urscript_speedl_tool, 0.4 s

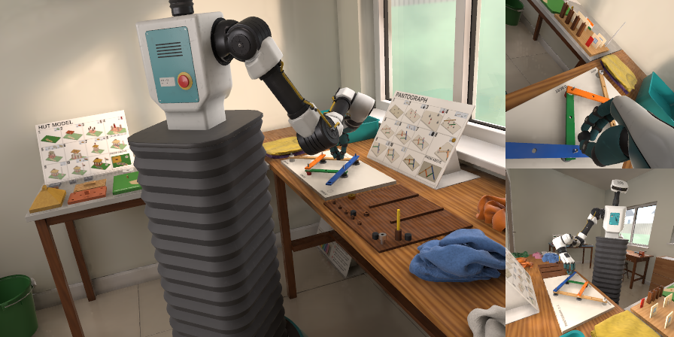R 262 531 1526, -1 100 -1, -56 0 83, 7, tips 15 37 124, 24 62 126, 5 56 125, -10 43 56, -22 42 51. Base. Camera 634, -4 34 94, 99 12 0

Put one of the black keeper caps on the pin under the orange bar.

speedl(in_tool([-0.074, 0.210, 0.000, 0.00, -0.02, 0.63]), a=5)
rq_move(255)
set_thumb([0.000, 0.000, 0.000])
set_index([0.000, -0.002, -0.001])
set_middle([0.000, 0.000, 0.000])
set_ring([0.000, 0.000, 0.000])
set_little([0.000, 0.000, 0.000])
set_base([0.000, 0.000, 0.000])
